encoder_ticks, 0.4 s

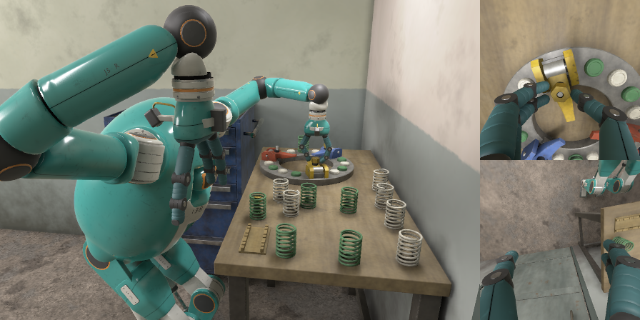R joints 109 120 -44 113 124 -115 -58, 328 -418 1069, 0 0 -100, 0 100 0, 126, tips 0 -75 146, 12 74 147, -12 74 147. L joints 87 104 -51 117 -76 89 -138, 432 378 887, 0 0 -100, -100 -6 0, 31, tips 0 25 145, 12 -24 147, -12 -23 146. Torso joints 353. Base. Camera 544 -878 1287, -29 90 -31, 95 30 -2
3286,3415,1545,3337,3458,740,1391,126,0,-75,146,12,74,147,-12,74,147,3041,3237,1467,3378,1185,3056,473,31,0,25,145,12,-24,147,-12,-23,146,353,0,0,2048

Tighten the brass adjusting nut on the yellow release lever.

3286,3414,1545,3337,3458,740,1391,126,0,-75,146,12,74,147,-12,74,147,3028,3237,1483,3384,1183,3054,1110,32,0,25,145,12,-24,147,-12,-24,146,353,0,0,2048
